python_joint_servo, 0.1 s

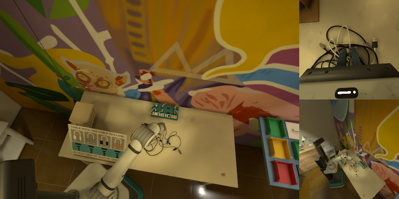R joints 1 56 96 37 53 31, 559 99 779, -28 48 -83, 87 50 0, 13. Torso joints 511. Base. Camera 173 -166 2194, 41 26 -87, 62 -78 6
arm.servo_j([0.015, 0.979, 1.670, 0.639, 0.933, 0.536])
arm.gripper.move(0.013)
torso.move(0.511)
base.move(0.000, 0.000, 0.000)

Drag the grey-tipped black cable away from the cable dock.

arm.servo_j([0.014, 1.000, 1.666, 0.642, 0.909, 0.525])
